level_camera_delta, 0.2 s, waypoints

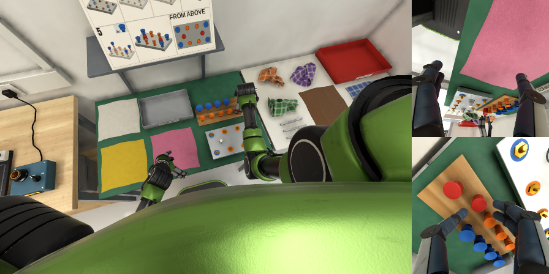R 196 858 524, -2 100 -6, -25 -6 -97, 44, tips 0 -31 146, 12 30 147, -12 30 147. L -149 848 182, 28 94 20, -58 0 82, 126, tips 0 75 145, 12 -74 147, -12 -74 147. Base. Head -15 69. Camera 1730, 0 93 36, 100 0 0

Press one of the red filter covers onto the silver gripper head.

R501509504500500500499t500500500i500500500m500500500 L500500500 B500500500
